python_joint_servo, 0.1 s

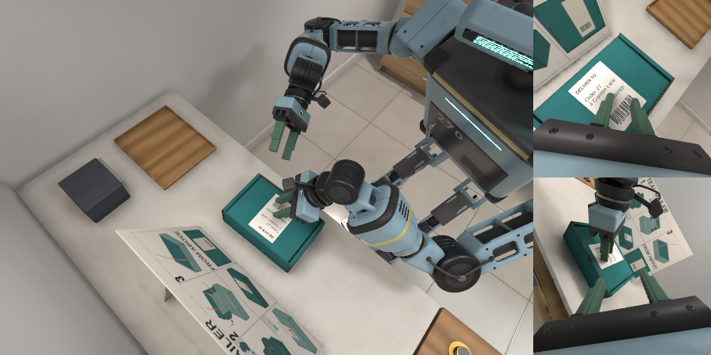R joints 73 59 -37 123 -116 44 -54, 563 -191 161, 67 62 -41, 56 -7 82, 60. L joints 91 -2 -50 81 -143 86 19, 619 -87 84, 43 -35 -83, -63 -78 0, 30. Torso joints 346. Base. Camera 846 166 811, -29 -41 -87, -87 49 6
right.servo_j([1.268, 1.029, -0.650, 2.150, -2.018, 0.764, -0.934])
right.gripper.move(0.060)
left.servo_j([1.592, -0.030, -0.881, 1.410, -2.504, 1.507, 0.330])
left.gripper.move(0.030)
torso.move(0.346)
base.move(0.000, 0.000, 0.000)

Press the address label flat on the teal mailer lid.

right.servo_j([1.268, 1.028, -0.651, 2.149, -2.019, 0.764, -0.935])
left.servo_j([1.590, -0.032, -0.881, 1.403, -2.500, 1.507, 0.328])
